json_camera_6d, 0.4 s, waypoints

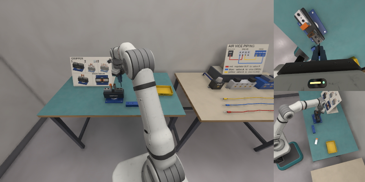R -134 -84 803, 1 75 66, 50 -57 65, 4. Base. Head -17 41. Camera 669, 0 -75 -66
{"arm": {"position": [-0.134, -0.084, 0.803], "rotation": [-0.866, -0.325, 0.381, 0.501, -0.574, 0.648], "gripper": 0.004}, "base": [0.000, 0.000, 0.000], "head": [-0.291, 0.722]}

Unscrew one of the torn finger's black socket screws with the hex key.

{"arm": {"position": [-0.138, -0.078, 0.808], "rotation": [-0.867, -0.324, 0.379, 0.499, -0.575, 0.648], "gripper": 0.000}, "base": [0.000, 0.000, 0.000], "head": [-0.290, 0.721]}
